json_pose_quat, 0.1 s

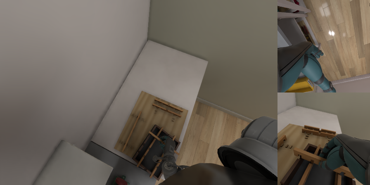R 128 -155 98, 35 10 -93, 32 -95 1, 6, tips 15 37 125, 24 58 125, 6 58 125, -10 42 58. L -337 128 158, -62 72 -32, -32 13 94, 96, tips 15 12 123, 21 -106 124, 4 -106 125, -13 -107 122. Base. Head -35 69. Camera 206 -32 970, 30 -21 -93, -57 -82 0
{"right": {"position": [0.128, -0.155, 0.098], "rotation": [0.024, -0.970, -0.161, -0.182], "gripper": 0.006, "thumb": [0.015, 0.037, 0.125], "index": [0.024, 0.058, 0.125], "middle": [0.006, 0.058, 0.125], "ring": [-0.010, 0.042, 0.058]}, "left": {"position": [-0.337, 0.128, 0.158], "rotation": [0.158, 0.341, -0.736, -0.563], "gripper": 0.096, "thumb": [0.015, 0.012, 0.123], "index": [0.021, -0.106, 0.124], "middle": [0.004, -0.106, 0.125], "ring": [-0.013, -0.107, 0.122]}, "base": [0.000, 0.000, 0.000], "head": [-0.607, 1.197]}

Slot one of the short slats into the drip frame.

{"right": {"position": [0.128, -0.155, 0.088], "rotation": [0.024, -0.970, -0.161, -0.180], "gripper": 0.000, "thumb": [0.015, 0.045, 0.122], "index": [0.023, 0.054, 0.124], "middle": [0.006, 0.054, 0.124]}, "left": {"position": [-0.337, 0.129, 0.158]}, "head": [-0.605, 1.197]}
